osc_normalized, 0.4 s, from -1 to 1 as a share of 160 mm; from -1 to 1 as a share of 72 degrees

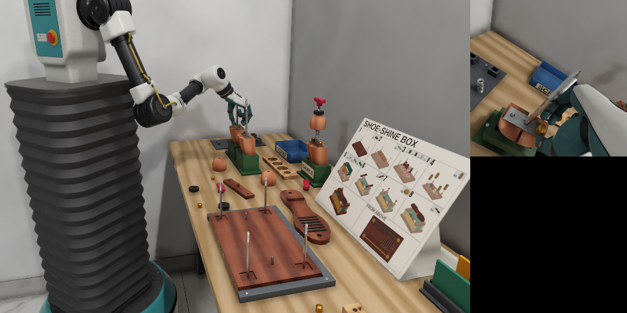R 439 -379 163, 9 10 -99, 73 -69 0, 23, tips 15 28 125, 24 66 125, 7 66 125, -10 41 64, -22 40 57. Base. Camera -842 -1169 536, 80 50 -33, 53 -85 -1

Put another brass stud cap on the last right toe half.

[-0.242, 0.031, 0.098, -0.003, 0.030, 0.126, 0.46, 0.000, -0.007, 0.000, 0.000, 0.012, 0.000, -0.001, 0.010, 0.000, 0.000, -0.010, 0.011, -0.001, 0.001, 0.018, 0.000, 0.000, 0.000]
